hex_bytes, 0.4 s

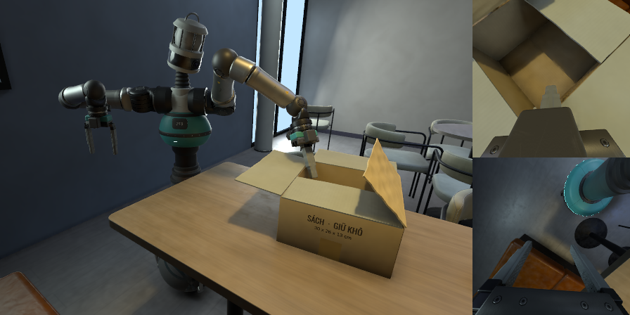R -502 331 970, 0 100 0, 100 0 -7, 80. L 249 321 762, 21 85 -48, -92 1 -40, 0. Camera 432, 1 34 94, 100 -3 0

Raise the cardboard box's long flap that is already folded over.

8007FF8008008008000008158F56958027FA7F8CBC
